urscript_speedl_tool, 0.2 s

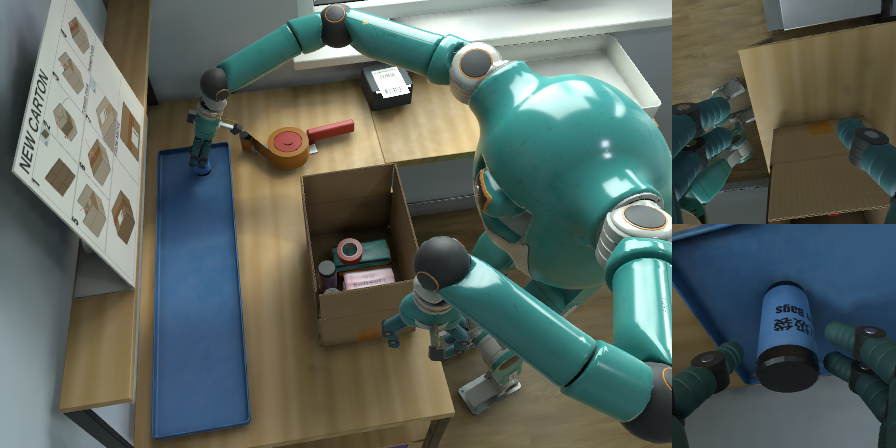R -366 1068 999, -36 93 0, 0 0 -100, 55, tips 0 -36 145, 12 35 147, -12 35 147. L 125 870 389, 0 100 -2, -100 0 5, 72, tips 0 46 146, 12 -44 146, -12 -44 147. Base. Camera 1144, -2 81 58, 100 2 0

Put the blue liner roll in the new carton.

speedl(in_tool([0.000, 0.000, 0.000, 0.00, 0.00, 0.00]), a=5) # right
rq_move(178) # right
set_thumb([0.000, 0.049, 0.001]) # right
set_index([0.000, -0.052, -0.002]) # right
set_middle([0.000, -0.052, -0.002]) # right
speedl(in_tool([0.000, 0.000, 0.000, 0.00, 0.00, 0.00]), a=5) # left
rq_move(108) # left
set_thumb([0.000, 0.000, 0.000]) # left
set_index([0.000, 0.000, 0.000]) # left
set_middle([0.000, 0.000, 0.000]) # left
set_base([0.000, 0.000, 0.00])
